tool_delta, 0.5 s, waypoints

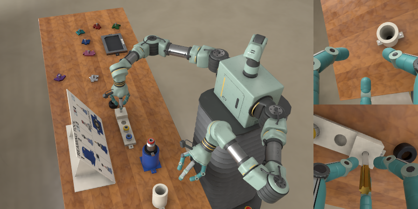R -149 1412 1377, 0 100 0, -16 0 99, 27, tips 0 -21 147, 19 11 146, -18 11 147. L 155 1261 840, -51 80 -31, -45 6 89, 58, tips 0 37 147, 32 -19 147, -32 -18 147. Base. Camera 1510, 2 71 70, 100 -3 0

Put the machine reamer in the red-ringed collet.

R500500519500501499497t500501500i498499500m501499500 L500499500500500500500t500500499i501500500m500499500 B500500500
